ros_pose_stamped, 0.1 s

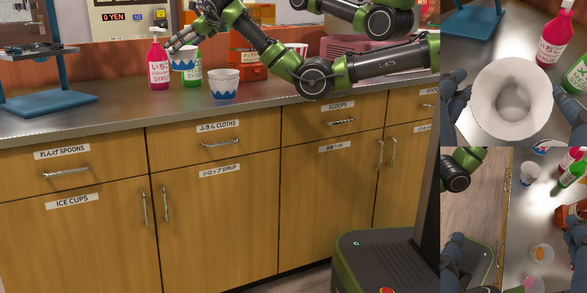R 247 -211 1178, 65 11 -76, 44 -86 25, 126, tips 0 -75 146, 12 74 147, -12 74 147. L 776 -190 1029, 70 -38 -61, -53 -84 -7, 100, tips 0 55 147, 12 -68 147, -12 -57 148. Camera 717 1105 1184, -4 -93 -37, -100 5 -4
right_pose: {position: {x: 0.2470, y: -0.2112, z: 1.1781}, orientation: {x: 0.900, y: 0.259, z: 0.348, w: 0.039}}
right_gripper: {position: 0.1261}
right_thumb: {thumb_x: 0.0000, thumb_y: -0.0748, thumb_z: 0.1456}
right_index: {index_x: 0.0115, index_y: 0.0736, index_z: 0.1467}
right_middle: {middle_x: -0.0115, middle_y: 0.0736, middle_z: 0.1468}
left_pose: {position: {x: 0.7756, y: -0.1901, z: 1.0289}, orientation: {x: 0.856, y: -0.265, z: 0.434, w: 0.090}}
left_gripper: {position: 0.1003}
left_thumb: {thumb_x: 0.0000, thumb_y: 0.0553, thumb_z: 0.1467}
left_index: {index_x: 0.0115, index_y: -0.0677, index_z: 0.1468}
left_middle: {middle_x: -0.0115, middle_y: -0.0566, middle_z: 0.1485}

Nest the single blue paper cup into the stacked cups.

right_pose: {position: {x: 0.2469, y: -0.2110, z: 1.1782}, orientation: {x: 0.900, y: 0.259, z: 0.348, w: 0.040}}
left_pose: {position: {x: 0.7426, y: -0.1917, z: 1.0314}, orientation: {x: 0.861, y: -0.247, z: 0.437, w: 0.081}}
left_gripper: {position: 0.0969}
left_thumb: {thumb_x: 0.0000, thumb_y: 0.0529, thumb_z: 0.1471}
left_index: {index_x: 0.0115, index_y: -0.0680, index_z: 0.1467}
left_middle: {middle_x: -0.0115, middle_y: -0.0542, middle_z: 0.1497}
